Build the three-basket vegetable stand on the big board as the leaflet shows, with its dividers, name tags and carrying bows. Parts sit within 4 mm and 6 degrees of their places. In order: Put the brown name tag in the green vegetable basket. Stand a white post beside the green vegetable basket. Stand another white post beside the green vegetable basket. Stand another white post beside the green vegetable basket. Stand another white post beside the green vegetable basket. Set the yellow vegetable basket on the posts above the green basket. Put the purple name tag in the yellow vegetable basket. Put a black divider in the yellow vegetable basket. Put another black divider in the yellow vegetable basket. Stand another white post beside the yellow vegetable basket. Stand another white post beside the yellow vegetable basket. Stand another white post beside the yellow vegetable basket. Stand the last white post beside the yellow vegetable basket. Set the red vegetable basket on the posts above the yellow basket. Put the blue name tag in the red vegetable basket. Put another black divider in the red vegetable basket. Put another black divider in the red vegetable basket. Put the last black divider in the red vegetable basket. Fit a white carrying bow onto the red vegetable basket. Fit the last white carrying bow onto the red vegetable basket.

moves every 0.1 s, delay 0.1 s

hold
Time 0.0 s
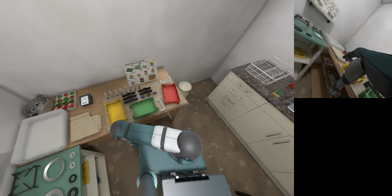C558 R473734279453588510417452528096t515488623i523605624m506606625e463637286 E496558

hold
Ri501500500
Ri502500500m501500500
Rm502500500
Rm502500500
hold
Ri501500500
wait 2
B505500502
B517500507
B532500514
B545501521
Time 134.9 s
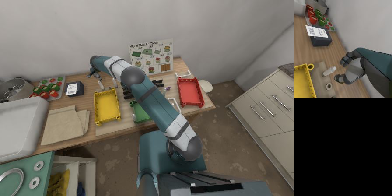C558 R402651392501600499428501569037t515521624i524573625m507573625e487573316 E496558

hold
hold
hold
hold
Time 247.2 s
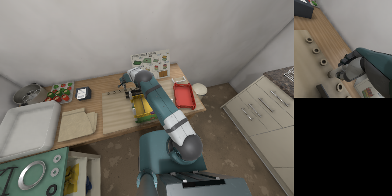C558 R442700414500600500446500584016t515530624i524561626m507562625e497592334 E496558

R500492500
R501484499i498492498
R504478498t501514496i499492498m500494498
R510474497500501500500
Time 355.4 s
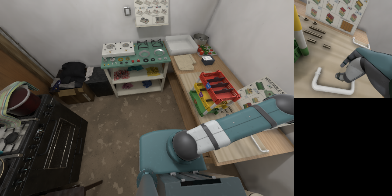C558 R664713310486595528598517488013t515527625i515566626m506544574e615576287 E496558

R504501500505504493500
R504501500505504494500
R504502500505504494500
R504502501506504493500
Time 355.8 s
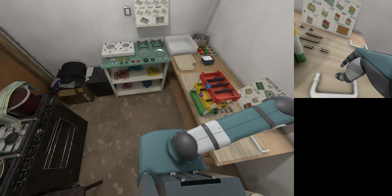C558 R667714310499593536598508482013t515527625i515566626m506544574e617579287 E496558

R505502501506504493500
R505502500505504494500
R504502500505504494500
R502501500504502496500
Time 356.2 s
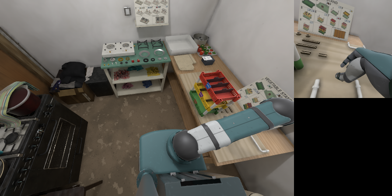C558 R669714311509590542597501477013t515527625i515566626m506544574e618582287 E496558

R500500500502501498500
R500500500
hold
hold
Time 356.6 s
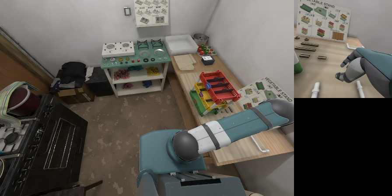C558 R670714311513588545597498475013t515527625i515566626m506544574e619584287 E496558

B496500504
B486500515
B472499531
R500499498 B459498547
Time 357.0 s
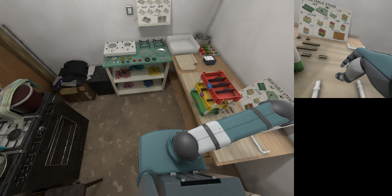C558 R670715310513589544597498475013t515527625i515566626m506544574e619584286 E496558

R499499499 B448497557
B442497563
B441497564
B444497563
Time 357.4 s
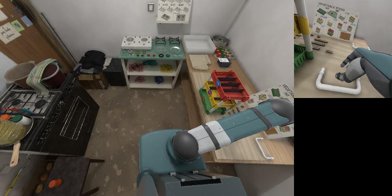C558 R670714311513588545597498475013t515527625i515566626m506544574e620584289 E496558

B450497556
B460498544
B473499528
R501501501 B488499512
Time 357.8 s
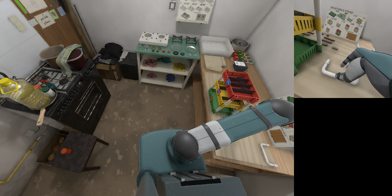C558 R670714312513588545597498475013t515527625i515566626m506544574e619584288 E496558

R501501501
hold
hold
R500499498500500500500
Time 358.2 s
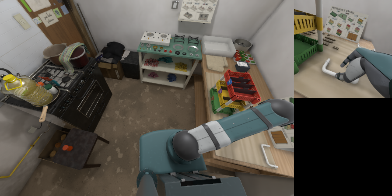C558 R670715311513588545597498475013t515527625i515566626m506544574e619584287 E496558

hold
hold
B500500500 E499500
E486497
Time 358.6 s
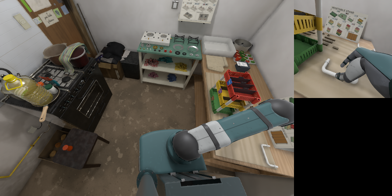C558 R670714311513589545597498475013t515527625i515566626m506544574e619584287 E496558

E461490
E428482
E396474
E372467
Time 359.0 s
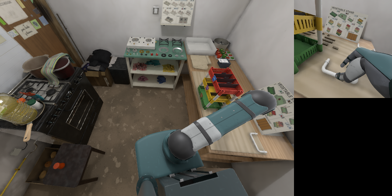C554 R644716350502588547600498500013t515527625i515566626m506544574e601585314 E482554

E358464
E356463
E365466
E387471
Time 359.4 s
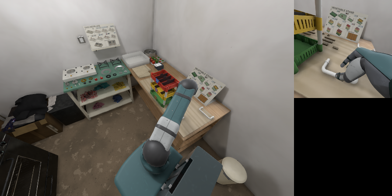C546 R563719404478588541586498551013t515527625i515566626m506544574e544588351 E451546

E418479
hold
hold
hold
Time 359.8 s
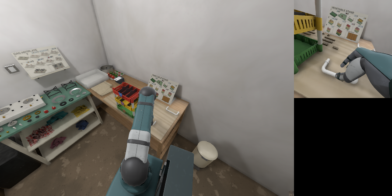C541 R498721414465588531563498578013t515527625i515566626m506544574e499590358 E431541

hold
hold
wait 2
R501507500
R501515501
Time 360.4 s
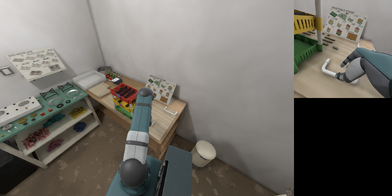C541 R497721414465588531562498578013t515527625i515566626m506544574e498591358 E431541

R501519501
R501519500
R501515500
R501511500
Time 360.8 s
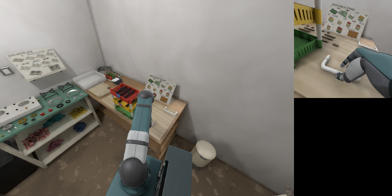C541 R497729414465589530562498578013t515527625i515566626m506544574e498598360 E431541

R501509500
R501509500
hold
R500505500t499500500
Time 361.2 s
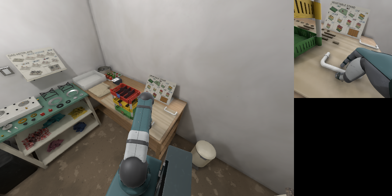C541 R497732415465588531562498578012t516528624i515566626m506544574e498601361 E431541

R500505501500500500500
hold
hold
R501502500t498498500
R500500499
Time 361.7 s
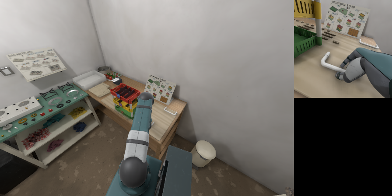C541 R497732415465589530562498578012t516528624i515566626m506544574e498600361 E431541

R496499494501499500500
R492499488501498500500
R489499484500498499500t499498501
R488500483500497499500t500500501
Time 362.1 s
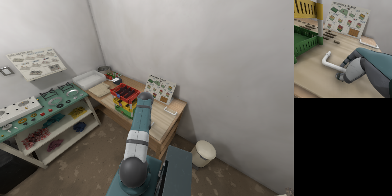C541 R495731411465588530561497579013t514527624i515567626m506544574e497599361 E431541

R487500483501497500500t501501500
R487500483501497500500
R487500484
R488500485500497500500
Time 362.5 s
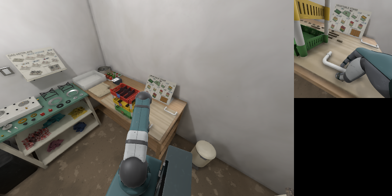C541 R490731404464589530558496581013t515527625i515567626m506544574e495599361 E431541

R490501488
R492502491500498500500
R494503494
R497504496
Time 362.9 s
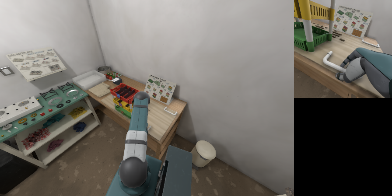C541 R486732398463589529555496583013t515527624i515567626m506544574e492600361 E431541

R498503498
hold
Ri500498499
hold
hold
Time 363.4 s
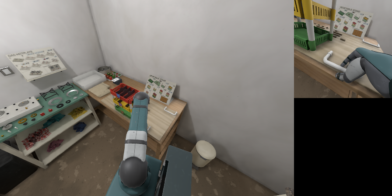C541 R486732398463588529555495583013t515527624i515568625m506544575e492600361 E431541

Ri500497500
Rt500505500i500495500
R499501499
Rt500505500i500494500
R499501500t500504500i500494500
Rt500504500i500494500
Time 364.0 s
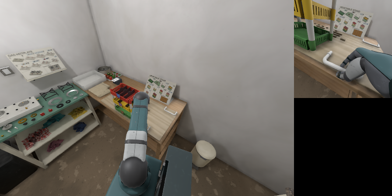C541 R486732398463588529555496583007t515533624i515565626m506544575e492600361 E431541

Rt500504500i501492499
Rt500504500i501492499
Rt500501500i500496499
Rt501505498i501493498m500500498
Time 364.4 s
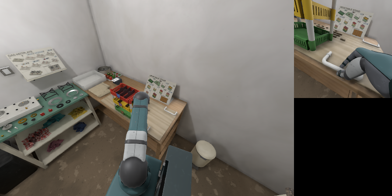C541 R486732398463588529555496583002t515535625i516561626m506544575e492600361 E431541

Rt501507497i501492497m500500497
Rt501508497i502491497m500500497
Rm500500497
Rt500507498i501492498m500500497
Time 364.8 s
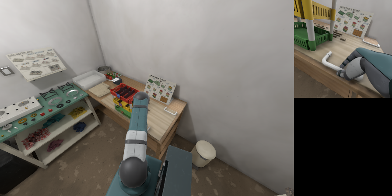C541 R486732398463588529555496583001t515535624i516560626m506544572e492600361 E431541

Rm500500497
hold
Rt501506499i501494499m500500498
Rt500502500i500498500m500500501
Rt500499500i500501500
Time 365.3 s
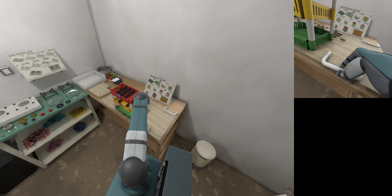C541 R485732398463588529555496583002t515535624i516559626m506544568e492600361 E431541

Rt500497499i500504499
Rt500496499i500505499
hold
Rt500498500i499504501
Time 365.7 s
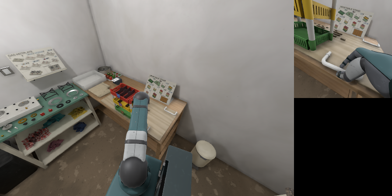C541 R485732398463588528555496583006t515532624i516562625m506544570e492600361 E431541

Ri499504501
hold
R500500500502499499500i499504501
R500500500504498497500i499504501
R500501500504497497500
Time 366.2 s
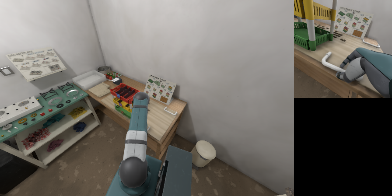C541 R485732398464588530554494584010t515530624i515566626m507544570e492601361 E431541

R499501500504497497500
R499501499504497497500i500500499m500500501
R500501499504498497500i500498499m500500502
R500500500503499498500
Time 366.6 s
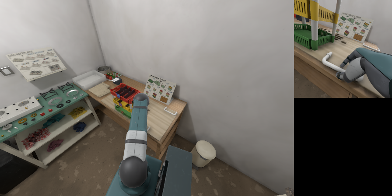C541 R486732398467588534550485585010t515530624i515566625m507544571e492604362 E431541

Rt500499500m500500502
Ri500499500m500500502
R500500500500500500500
Rm500500502
hold
Rt500504500i500495500
hold
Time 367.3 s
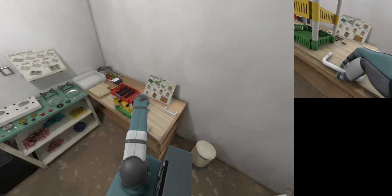C541 R486732398468588535549484585010t515529624i515565625m507544574e492604362 E431541

Ri500495500
Rt500503500i501495500
Rt500503500i501495500
Rt500501500i500497499
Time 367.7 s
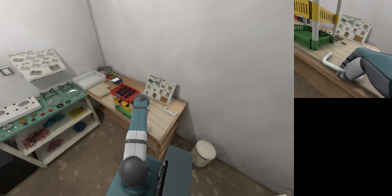C541 R486732398468588535549484585004t515533624i516560626m507544574e492604362 E431541

Rt501505498i501494497m500500498
Rt501506498m500500497
Rt501507498i501493498m500500497
Rm500500497
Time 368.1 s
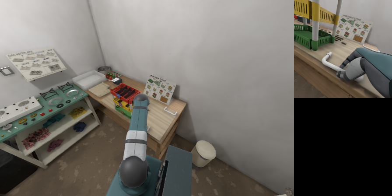C541 R486732398468588535549484585003t515533624i516558625m507544573e492604362 E431541

Rm500500497
Rm500500497
hold
Rm500500497
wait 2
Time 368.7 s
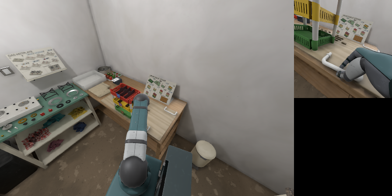C541 R486732398468588535549484585003t515533624i516558625m507544567e492604362 E431541

R500493501m500500498
R501485502
R504478505500501500500
R506472509500502501500
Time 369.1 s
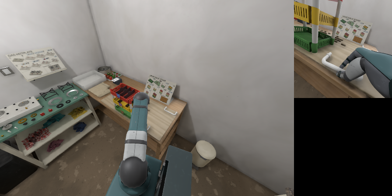C541 R486727399468588535550484585003t515533624i516558625m507544565e492599361 E431541

R506463511501505505500
R505455512501508509500
R504450512502511513500
R502449512502512516500
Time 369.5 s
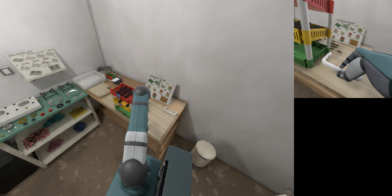C541 R488711404463584540558488580003t515533624i516558625m507544565e493586357 E431541

R499449511502513517500
R497450511502513518500
R496450511502513519500
R496451512502513519500
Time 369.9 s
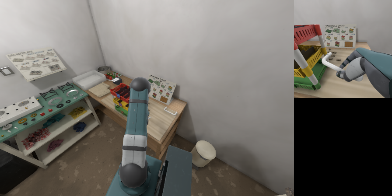C541 R487688409451571550574504567003t515533624i516558625m507544565e492568346 E431541

R494451513502512519500
R491452514501511519500
R486453517499510519500
R482456521497509518500
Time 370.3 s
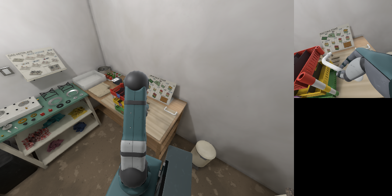C541 R484667415443555561581525553003t515533624i516558625m507544565e490554333 E431541

R478459524495508516500
R474461526493506515500
R472463528493506514500
R470466529492506513500
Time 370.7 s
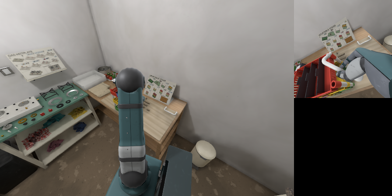C541 R472647427438544564577551539003t515533624i516558625m507544565e485545322 E431541

R468469530492506513500
R466471531493507513500
R464477533494508513500
R462482534495508513500
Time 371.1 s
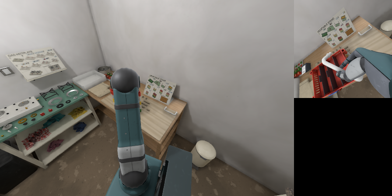C541 R460635439436540566569567527003t515533624i516558625m507544565e482546322 E431541

R461488535497509514500
R461493535498510515500
R460497535498511516500
R459499535499511516500
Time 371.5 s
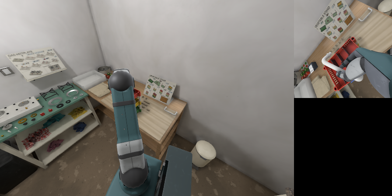C541 R441630457439529574554584512003t515533624i516558625m507544565e474556334 E431541

R459501535500511516500
R459504536500511517500
R460508535499512517500
R461512534499511517500
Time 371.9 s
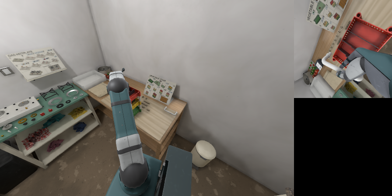C541 R426631471446518582536593503003t515533624i516558625m507544565e468567343 E431541

R467518528499510515500
R475523521499508512500
R487522512500505507500
R495518505500502503500
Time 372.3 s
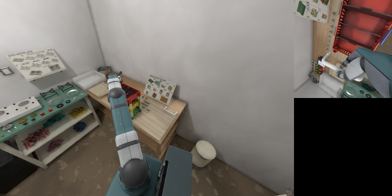C541 R414639482455510589516599497003t515533624i516558625m507544565e460588352 E431541

R499509500
hold
R500500500
hold
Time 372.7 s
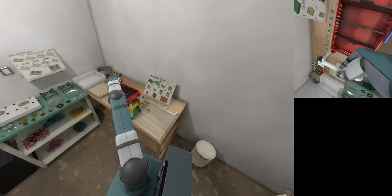C541 R413642483456509589515599497003t515533624i516558625m507544565e459592354 E431541

hold
hold
hold
R500504500501500501500
R500508500
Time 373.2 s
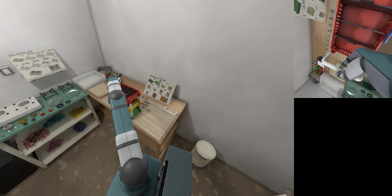C541 R413642483456509589515599497003t515533624i516558625m507544565e459592354 E431541

R500509500
R500507500
R500506500
R501506500
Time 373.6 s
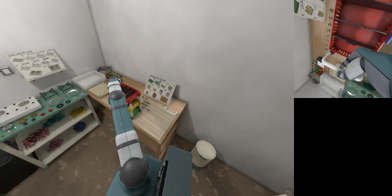C541 R413646483456508589514599498003t515533624i516558625m507544565e459594354 E431541

R501506500
R500505500500500500500
R500503500
hold
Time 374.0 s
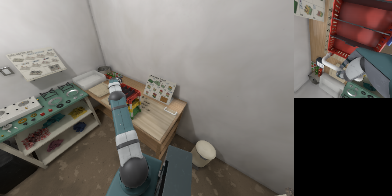C541 R413648483456508589514599498003t515533624i516558625m507544565e459595354 E431541

hold
hold
hold
R500502499
R500505499
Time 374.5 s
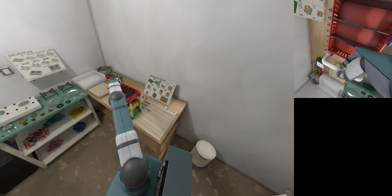C541 R413649483456508589515599498003t515533624i516558625m507544565e459595354 E431541

R501505501
R502505502
hold
hold
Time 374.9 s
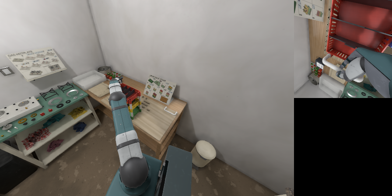C541 R414650483456508590515599498003t516533624i516557625m507544565e459596355 E431541

Ri501495498
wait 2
R500500500t500504499i500497499
R500499501t500499500i500499500
Rt500498500i500502500
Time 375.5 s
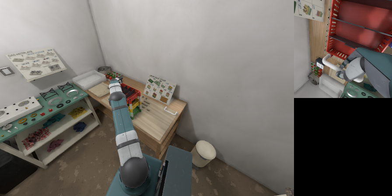C541 R414650483456508590515599498004t516532624i516558625m507544565e459596355 E431541

R500499500t500496500i500504500
R501498497t500494500i499508500m500500502
R502497494t500496500m500501504
R503496492498500500500t500499500m500500504
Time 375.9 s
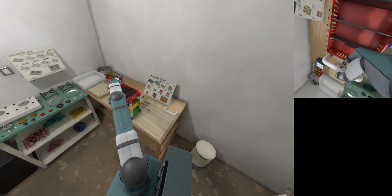C541 R414650482456508590515599498013t515527624i515565625m507545567e459593354 E431541

R503495491496500499500m499500504
R503492492496500498500
R503490492497500499500m500500502
R503484492498500499500m500500502
